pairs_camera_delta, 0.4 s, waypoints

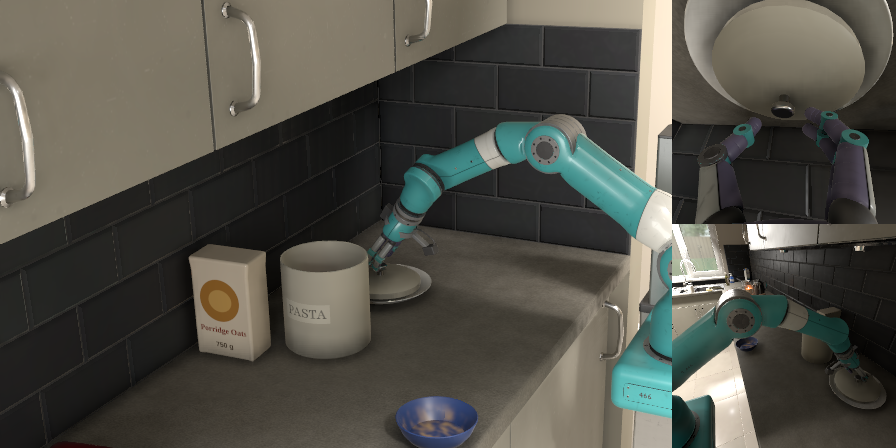R 90 67 2107, -35 67 66, -57 40 -71, 43, tips 0 -31 123, 10 27 124, -10 26 124. Camera 846, -4 -94 -33

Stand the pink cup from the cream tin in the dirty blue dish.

position x=+39 y=+41 z=-137 rotation rx=-4.9 ry=-21.0 rz=-5.8 grip=+46 thumb thumb_x=+0 thumb_y=-21 thumb_z=-1 index index_x=+0 index_y=+24 index_z=-1 middle middle_x=+0 middle_y=+25 middle_z=-1
